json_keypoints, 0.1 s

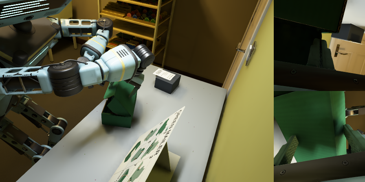R 556 -49 144, -42 0 -91, -91 -1 42, 93. L 535 66 100, 92 -1 -38, 1 100 -1, 2. Base. Camera 659 -756 705, -3 79 -62, 99 10 7
{"right": {"points": [606.1, -49.9, 253.1, 607.5, -49.0, 120.6, 504.9, -49.7, 167.4]}, "left": {"points": [424.7, 67.8, 145.7, 535.5, 77.5, 99.5, 535.4, 55.5, 99.7]}, "base": [0.0, 0.0, 0.000]}

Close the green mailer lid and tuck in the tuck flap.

{"right": {"points": [598.7, -50.6, 247.6, 607.6, -50.5, 117.3, 510.3, -50.9, 151.5]}, "left": {"points": [426.7, 67.1, 147.6, 536.6, 77.9, 99.6, 536.8, 57.9, 99.7]}}
